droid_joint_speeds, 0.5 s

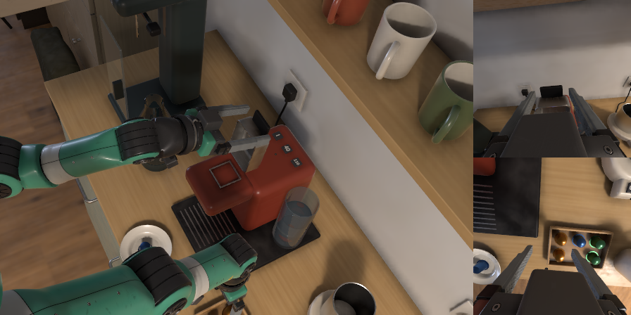R joints -12 39 16 0 -55 12, 380 -117 72, 0 0 -100, 0 -100 0, 80. L joints -22 10 103 -28 -48 28, 522 81 377, 94 0 -34, 0 -100 0, 68. Torso joints 607. Base. Camera 135 -366 1146, 35 43 -83, 87 -49 11

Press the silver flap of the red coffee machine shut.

[0.00, 0.00, 0.00, 0.00, 0.00, 0.00, 0.00, 0.02, 0.06, -0.10, 0.01, 0.05, 0.00, 0.15, 0.000, 0.000, 0.000, 0.000]
